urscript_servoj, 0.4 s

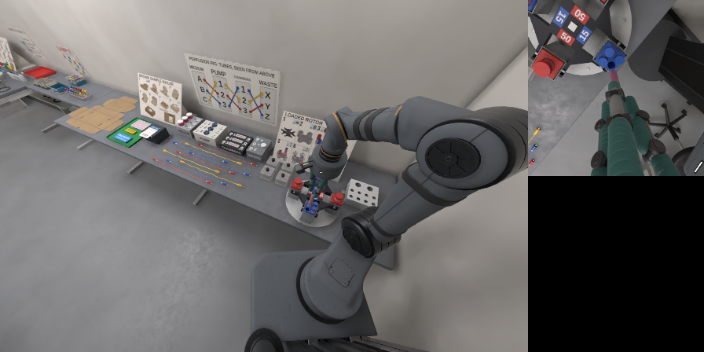R joints 46 -67 -7 133 -18 63 41, 370 -47 1068, 1 -2 -100, -60 -80 0, 19. Torso joints 806. Base. Camera 15 165 1632, 61 -3 -79, -5 -100 0
servoj([0.8110, -1.1616, -0.1180, 2.3182, -0.3214, 1.0930, 0.7086])
rq_move(216)
set_torso([0.806])
set_base([0.000, 0.000, 0.0000])

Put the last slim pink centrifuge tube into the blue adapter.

servoj([0.8261, -1.1481, -0.0609, 2.3770, -0.2481, 0.9511, 0.7059])
rq_move(228)
